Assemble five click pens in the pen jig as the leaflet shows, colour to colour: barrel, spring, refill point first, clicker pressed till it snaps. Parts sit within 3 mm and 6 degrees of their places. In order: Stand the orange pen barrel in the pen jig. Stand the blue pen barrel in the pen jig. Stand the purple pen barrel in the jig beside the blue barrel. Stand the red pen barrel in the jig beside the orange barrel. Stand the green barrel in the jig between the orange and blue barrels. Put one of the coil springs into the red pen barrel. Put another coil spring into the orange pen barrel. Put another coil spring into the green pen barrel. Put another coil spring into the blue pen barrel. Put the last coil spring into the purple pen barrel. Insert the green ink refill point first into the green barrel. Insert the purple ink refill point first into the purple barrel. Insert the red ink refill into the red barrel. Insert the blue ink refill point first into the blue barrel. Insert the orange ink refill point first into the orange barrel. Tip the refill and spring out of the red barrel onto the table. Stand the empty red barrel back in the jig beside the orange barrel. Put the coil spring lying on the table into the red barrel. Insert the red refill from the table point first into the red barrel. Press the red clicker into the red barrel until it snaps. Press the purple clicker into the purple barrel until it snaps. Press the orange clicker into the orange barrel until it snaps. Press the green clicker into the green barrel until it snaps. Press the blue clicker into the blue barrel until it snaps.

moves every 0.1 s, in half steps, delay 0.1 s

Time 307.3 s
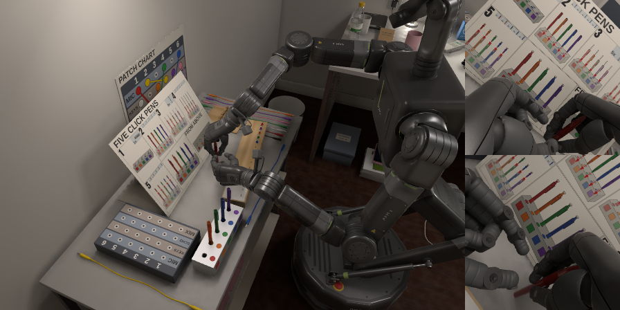C545 R487712470499600501401500486001t515539625i524554625m506555626r490540560l479539554e558647536 L491703456479525595597493524011t515472624i516435626m507457574r490460566l478461559e592721388

hold
R502484502498500502500r500501499l500501499
R502468502
R502456502497502504500e503476508
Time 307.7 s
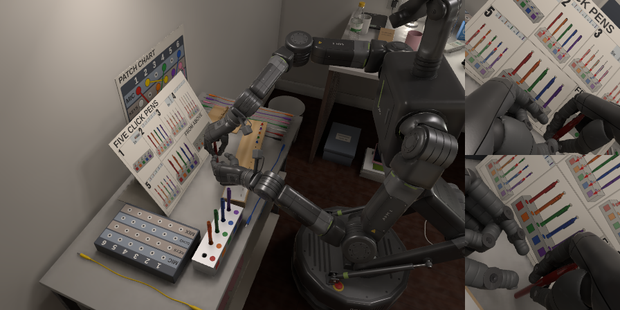C545 R487712470499600501401499486000t515539625i524554626m506555626r490541559l478540553e558647536 L491703456479525595597493524011t515472624i516435626m507457574r490460566l478461559e592721388

R504456501e503474506
R504462503498500502500e503478506 Le497498494
R504468503498500502500
R502480502
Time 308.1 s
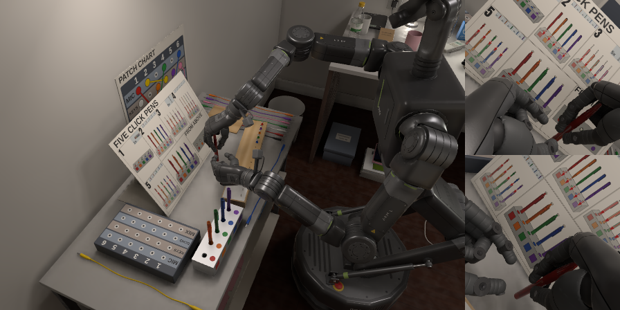C545 R487703470497600499401497487000t515539625i525554626m506555626r490542558l478541552e559642537 L491703456479525595597492524011t515472624i516435626m507457574r490460566l478461559e592721387

hold
hold
hold
R502496500497500506500
R504496503494500511500
